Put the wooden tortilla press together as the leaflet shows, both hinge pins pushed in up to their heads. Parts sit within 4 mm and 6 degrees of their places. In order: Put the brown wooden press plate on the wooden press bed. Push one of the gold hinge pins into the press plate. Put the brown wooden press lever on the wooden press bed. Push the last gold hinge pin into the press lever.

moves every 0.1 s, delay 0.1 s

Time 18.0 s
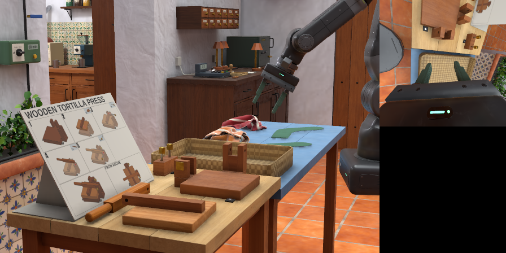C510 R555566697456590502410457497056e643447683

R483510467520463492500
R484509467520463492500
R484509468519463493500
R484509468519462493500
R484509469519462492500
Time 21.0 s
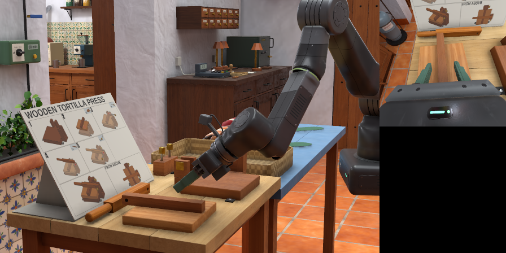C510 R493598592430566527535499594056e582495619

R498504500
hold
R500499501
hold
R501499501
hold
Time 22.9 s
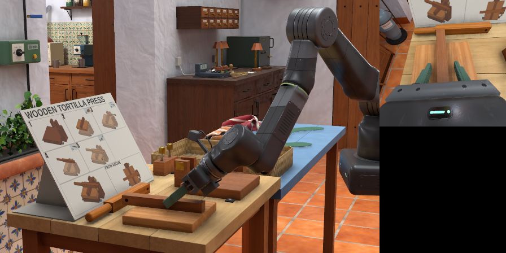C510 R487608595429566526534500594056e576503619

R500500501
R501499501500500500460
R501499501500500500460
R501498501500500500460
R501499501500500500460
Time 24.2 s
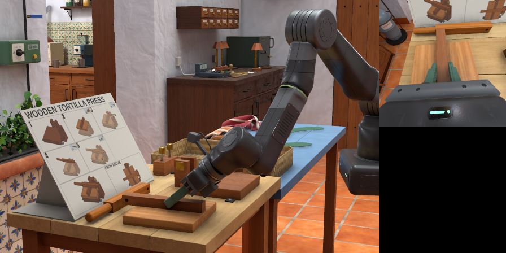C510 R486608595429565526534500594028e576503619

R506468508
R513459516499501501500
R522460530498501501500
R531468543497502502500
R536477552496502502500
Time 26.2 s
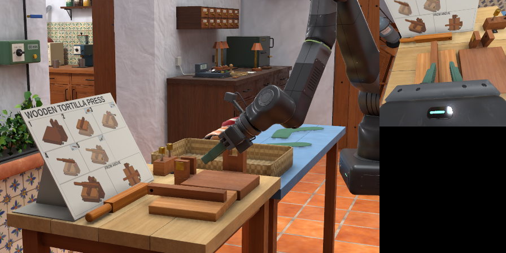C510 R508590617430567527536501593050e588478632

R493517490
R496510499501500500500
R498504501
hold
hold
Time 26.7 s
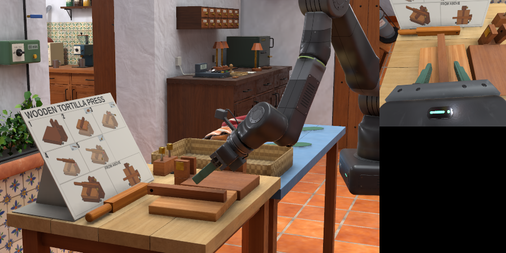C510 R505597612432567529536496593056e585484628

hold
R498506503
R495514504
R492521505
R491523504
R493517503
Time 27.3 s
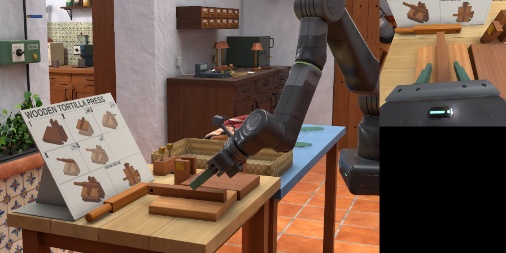C510 R502604614432567529536496593056e580490627

R497508502
R500502502500499500500
hold
hold
R501499500500500500460
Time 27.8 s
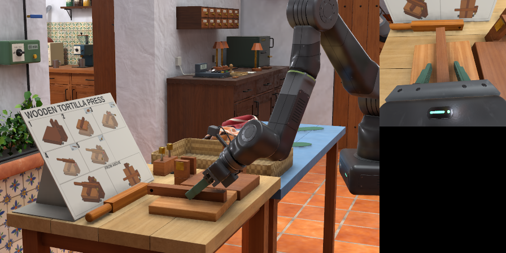C510 R501608614431567529535496594056e578492627

R501499500500500500460
R501499501500500500460
hold
hold
R501498500499500500467
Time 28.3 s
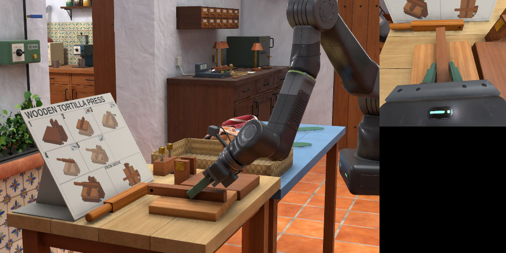C510 R501608614432567529535496594028e578492627

hold
hold
hold
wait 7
R501491500
R502483501
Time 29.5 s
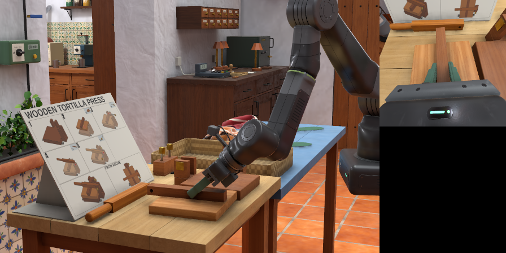C510 R500607614432568528535496594028e578491628

R505470505500500501500
R509461512499501502500
R517459524497501502500
R525466537495502503500
R531476546494502503500
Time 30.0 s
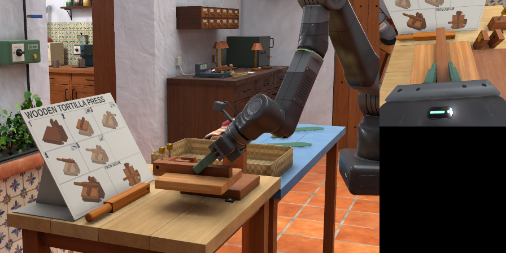C510 R507590623430567526536502593028e588475639

R534486551494502503500
R533493553494502503500
R530498553494502503500
R521505549495502503500
R511510540497502502500
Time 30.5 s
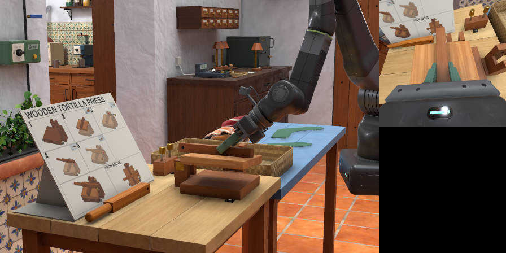C510 R523587650427566521539514591028e591465659

R502512526
R497509514
R496505507
R498501503
R501499501499500500500
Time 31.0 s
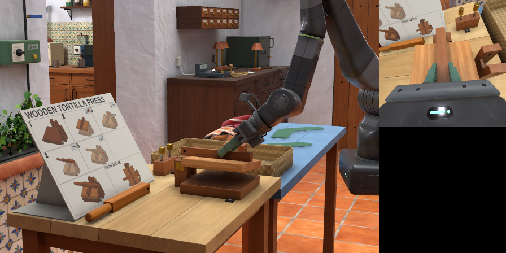C510 R521592658428566521540515591028e585467664

hold
R501498501500500501500
hold
hold
hold
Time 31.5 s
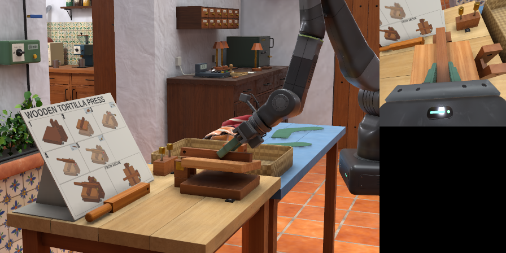C510 R521592658428566520539515591028e585467665

R501501500
R501504501
R501504502
R501501502
R501501501503500499500
R500504500506500497500
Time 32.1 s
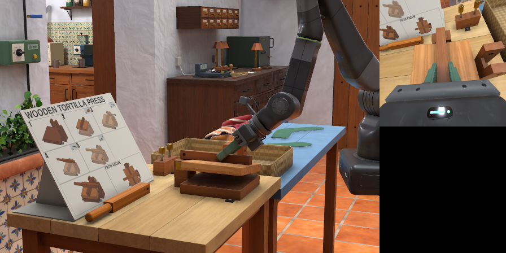C510 R521595658428566521539515591028e583469664

R500508499508500497500
R500509500508501497500
R500508500506501498500
R501506500503500499500
R501504501
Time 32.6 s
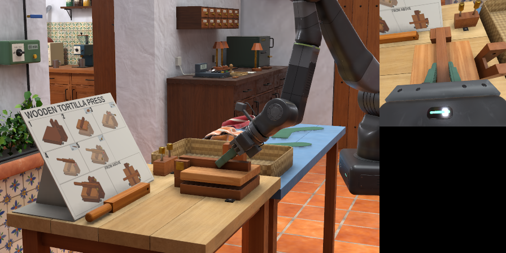C510 R520600658432567529540501592028e579474658

R501501501
hold
R501498500
hold
R501498500500500501500
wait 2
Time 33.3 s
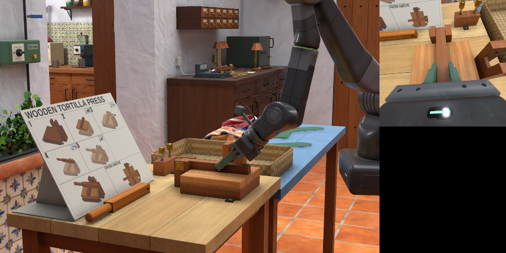C510 R520601658432567530540500592028e578474657

R501499501500500500514
hold
hold
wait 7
R501501501
hold
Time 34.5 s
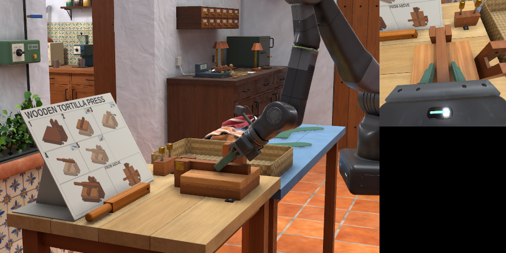C510 R520601658432567530540500592042e578475657

hold
hold
R501492500
R500485501
R498479504500501501500
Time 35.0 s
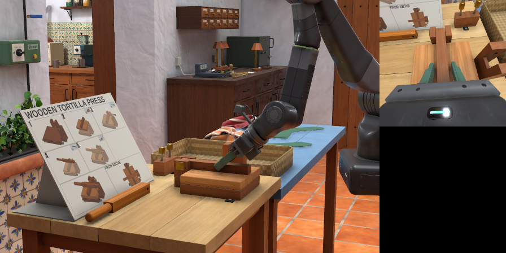C510 R520599658432567530540500592042e580473658

R494476510500502501497
R485477522499507500500
R476480534498514500500
R469484544499519500500
R466487550499523500500
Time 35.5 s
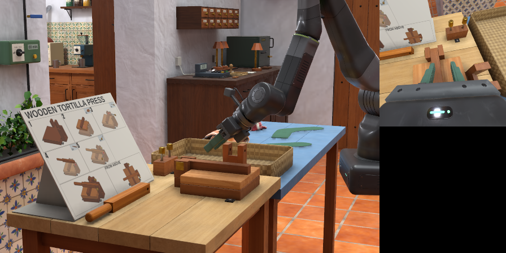C510 R510588672438567540556502583039e584468664

R464490553499525500500
R464493553500525499500
R465496553500525499500
R467498551500524500500
R472502545500520500500
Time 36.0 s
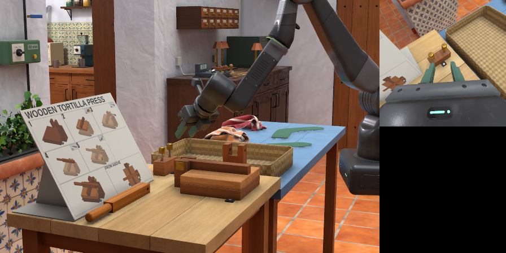C510 R491585700463569562587502550039e572476670

R478506537500515500500
R485508526500509500500
R492509515
R497506507501501501500
R499503503
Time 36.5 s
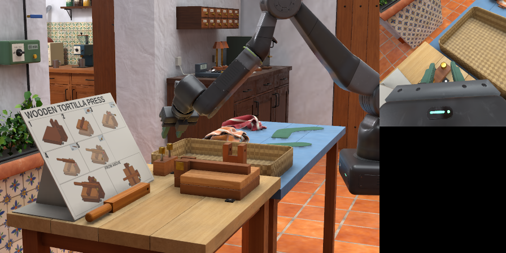C510 R483589712472569566593502536039e564484674

hold
R501500500500500500500
R501499500
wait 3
R501505502
R500511505
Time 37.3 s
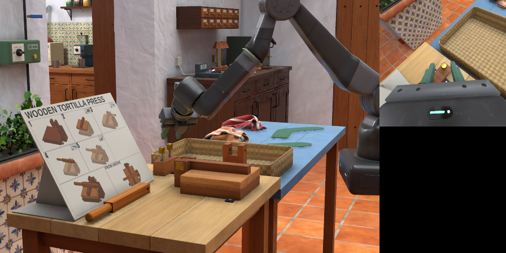C510 R483590713472569567593502536039e563485674

R499517508
R499518508499500500500
R499512505
R500505503
R501501501
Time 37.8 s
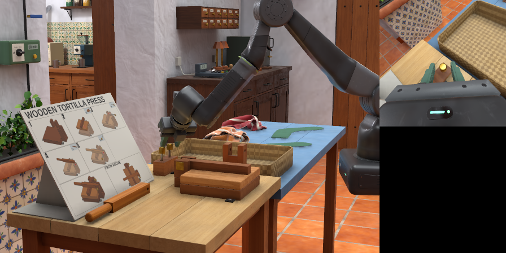C510 R482597716472570566593502536039e560490676

hold
hold
R501499500500500500461
hold
hold
hold
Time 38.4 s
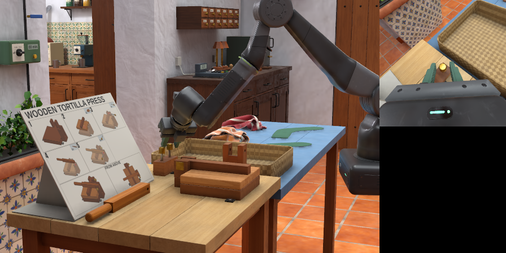C510 R482597716472570566593502536019e559490676

hold
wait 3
R501493501
R501485501
R502475501
R503470500500501500500
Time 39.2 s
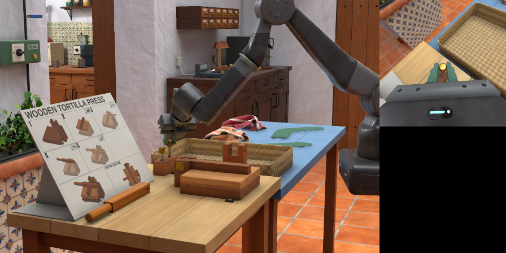C510 R482592716472570566593502536018e562486676

R507473499497505498500
R513481498494511495500
R520493495487520492500
R525504491481526490500
R527511488475528488500
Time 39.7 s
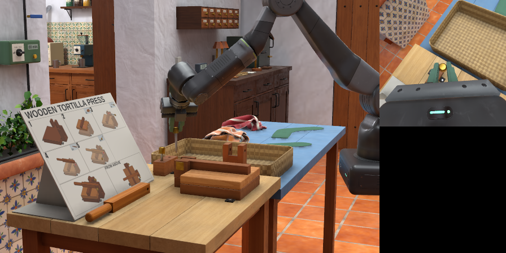C510 R490585714497583556599497511018e566482675

R526514487471528489500
R524515485468526491500
R522515484466524494500
R520514484464522498500
R517513484462520502500
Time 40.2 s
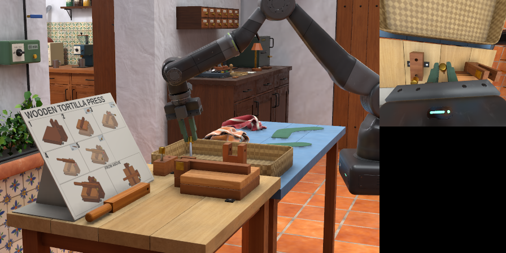C510 R502593705522597496594477473018e563484688

R514512484462518507500
R511512485463517510500
R509511487467516512500
R506510488472513512500
R503509491481509510500
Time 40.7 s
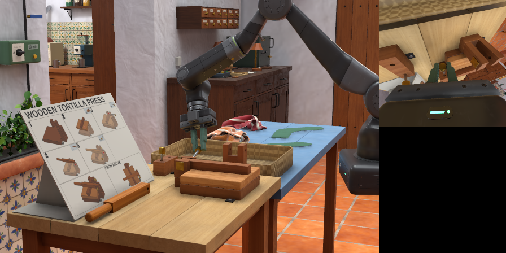C510 R507599697497577436589473463018e566485706

R502509494490506506500
R501506496495503503500
R501503497
hold
hold
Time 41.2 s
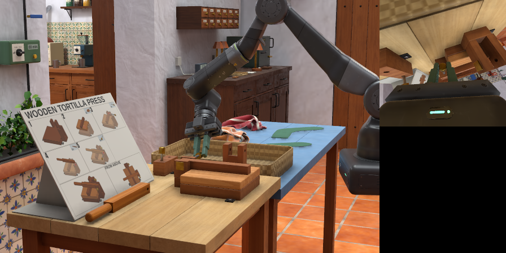C510 R507602695489569429589475461018e565487709

hold
hold
hold
R501499499
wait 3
R499499497
R498499495501500499500
R498500494
R498499493
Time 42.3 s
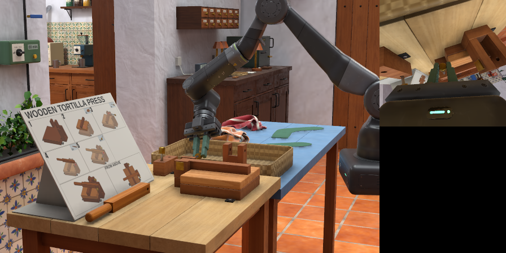C510 R506602694490570430588474461018e565487708

R498499491
R497499489
R496499488
R495499487
R495499486
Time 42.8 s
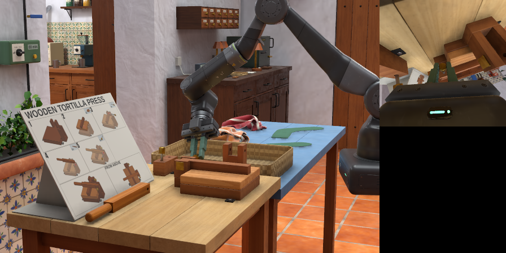C510 R504602688490570429588474461018e564487705

R495499486
R494499486
R495499486
R496499488
R497499491
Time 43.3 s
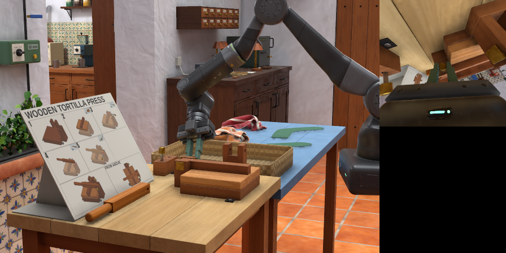C510 R501602681490570430588474461018e562488700

R498499493
R499499495
hold
R500499498
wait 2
R500499498500500501515
hold
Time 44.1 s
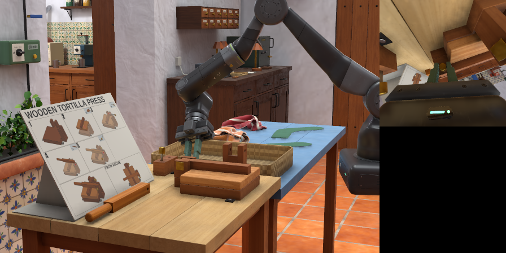C510 R500602679490570430588474461018e562488699

hold
R500499498499500500500
hold
R501500500
hold
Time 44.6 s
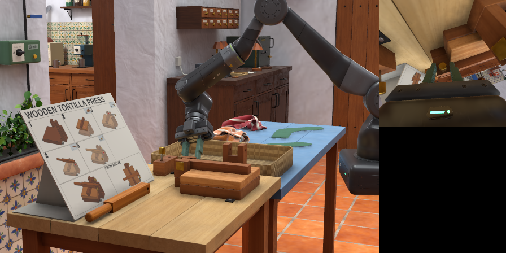C510 R500602678490570429589474461033e562488699

hold
hold
R501494505
R502488509500500500504
R500479510500503497500
R497473507499508493500
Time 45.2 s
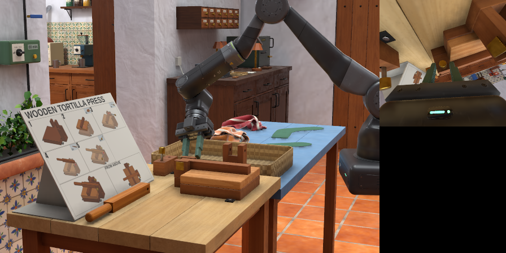C510 R500598682490570429587472460033e564486700

R491475497497515487500
R487481485496522480500
R483488477495528475500
R482492474494531473500
R481495474493532472500
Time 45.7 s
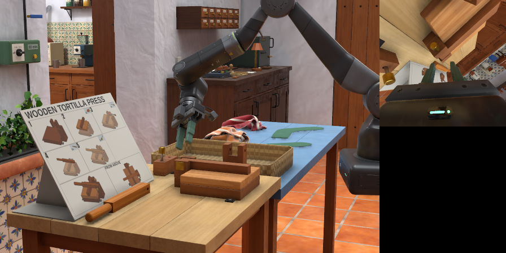C510 R492589674486569429547442434037e566483695

R480496473493532472500
R480497474492531472500
R480497474491531472500
R481498474491532472500
R481499474491532472500
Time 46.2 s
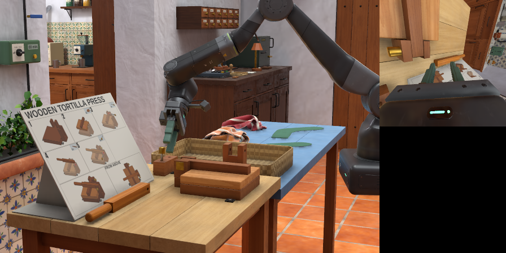C510 R481588660480568429471427438037e563486688

R481499474491531472500
R480499474490531472500
R480500474489532472500
R481503474489532472500
R482504474489531472500
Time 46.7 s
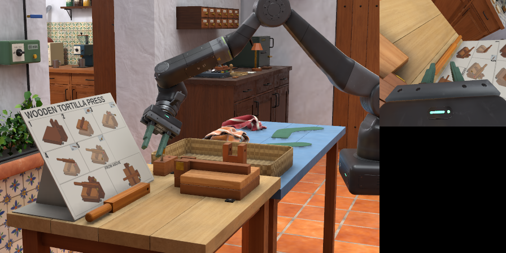C510 R470588646475567430413452486037e559491680

R482506474488530473500
R481510473488530473500
R480514471489528475500
R481521470492519483500
R483526472496510492500
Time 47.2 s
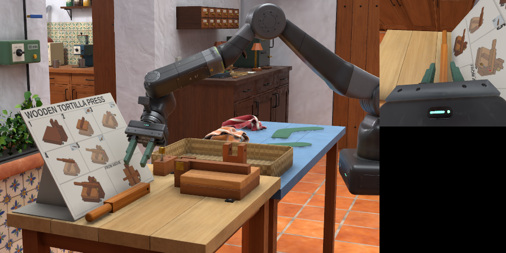C510 R459596630470566431407497537037e553501671

R489524480
R495516489
R499508495
R500503498
hold
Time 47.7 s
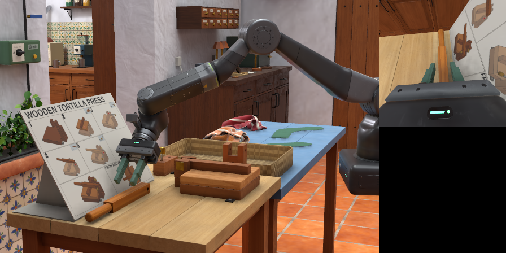C510 R455604624470566431408499540037e549509667

hold
R501499501
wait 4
R501498502
hold
hold
hold
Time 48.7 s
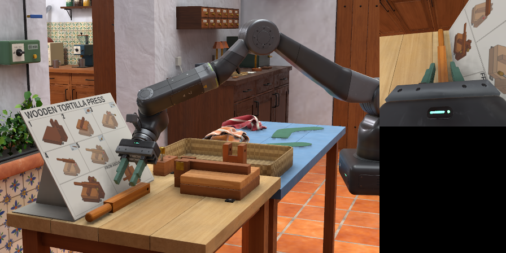C510 R455604624470566431408499540037e549509667

R500506498
R499514495
R498521491
R497522491499501500500
R499517494
R500508497500500500500
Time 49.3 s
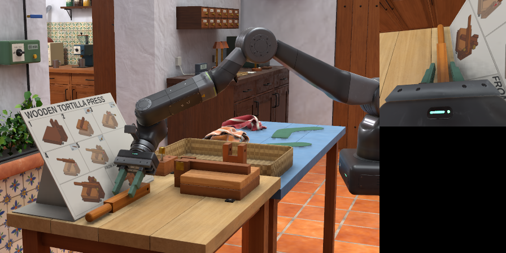C510 R454613620469565431409500540037e546517665

R501501499
hold
R501499501500500500463
hold
hold
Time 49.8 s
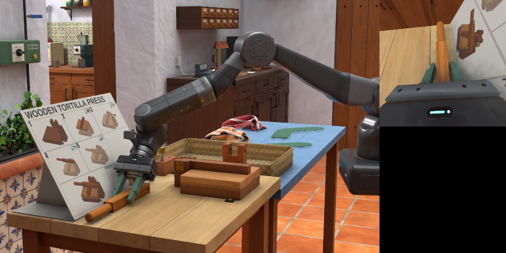C510 R454615620470566431408500540036e546517665

hold
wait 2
R501493501
R502485501
R507472504
R514462507
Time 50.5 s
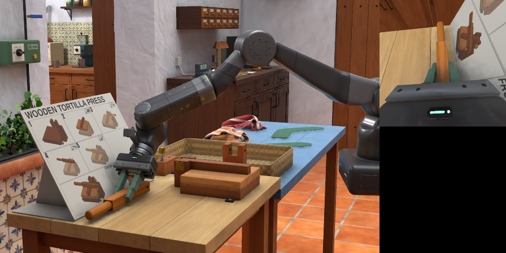C510 R454611620470566431408500540028e548512665

R527459515500500502500
R539462522501500503500
R547467526502500503500
R550473528502499503500
R552479529501499503500
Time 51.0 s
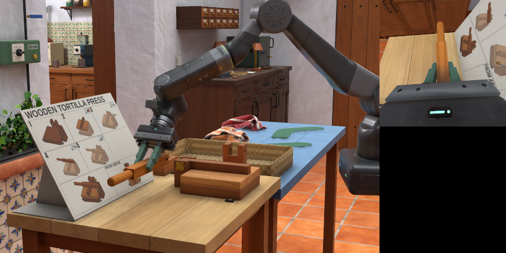C510 R472592630466565432409495541028e563486672

R553483530501500503500
R554485529502500503500
R554486529502500503500
R555488530501499503500
R554491530501499503500
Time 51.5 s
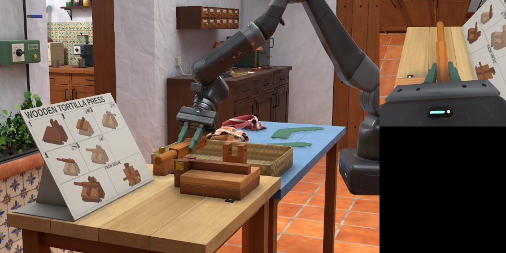C510 R501583645462565434409488541028e581468681

R547496526501500502500
R539500521501500501500
R526505514
R515508507
R506507503
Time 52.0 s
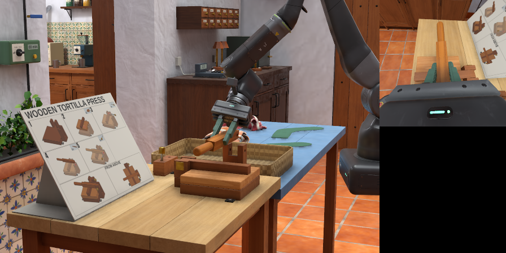C510 R521583656460565435410485540028e589463687

R502504501
hold
hold
hold
R501502500500500501500
R501505500
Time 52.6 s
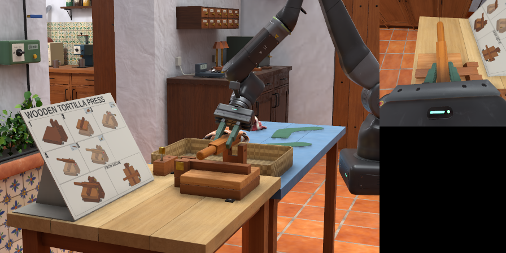C510 R521585657460565435410485540028e588463687

R502504500
R502502500
R502503500498499497500
R500505501497500493500
R499510501496501491500
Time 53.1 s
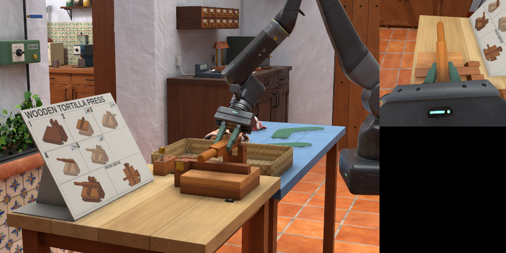C510 R522588657463565434409488539028e585465688

R500513500496500492500
R500514500497500495500
R501511501499500497500
R501507501
R501503500
